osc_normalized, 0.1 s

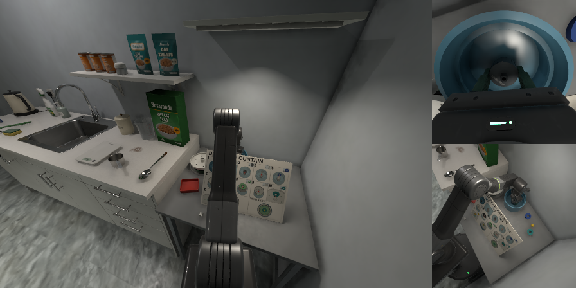R 712 -86 43, 0 0 -100, -42 -91 0, 56. Base. Camera -79 4 720, 82 4 -57, 5 -100 0

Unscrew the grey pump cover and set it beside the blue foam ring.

[0.000, 0.000, 0.000, 0.000, 0.000, 0.010, -0.26, 0.000, 0.000, 0.000]
